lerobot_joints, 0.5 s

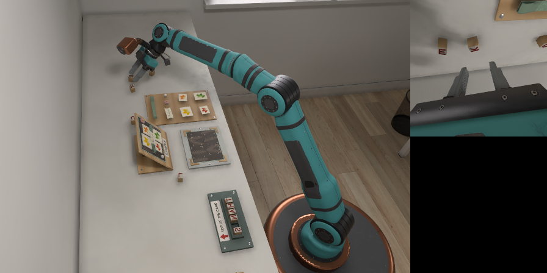R joints 38 35 61 40 69 -75, 931 -503 907, 58 31 -76, -47 88 0, 44. Base. Camera 657 699 1907, -4 -66 -75, -100 -4 8
{"j1.pos": 37.6, "j2.pos": 35.4, "j3.pos": 60.8, "j4.pos": 39.7, "j5.pos": 69.4, "j6.pos": -75.4, "grip.pos": 40, "forward.pos": 0.0, "left.pos": 0.0, "turn_left.pos": 0.0}

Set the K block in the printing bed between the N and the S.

{"j1.pos": 37.8, "j2.pos": 36.2, "j3.pos": 59.9, "j4.pos": 40.1, "j5.pos": 69.8, "j6.pos": -76.3, "grip.pos": 40, "forward.pos": 0.1, "left.pos": -0.2, "turn_left.pos": 0.0}
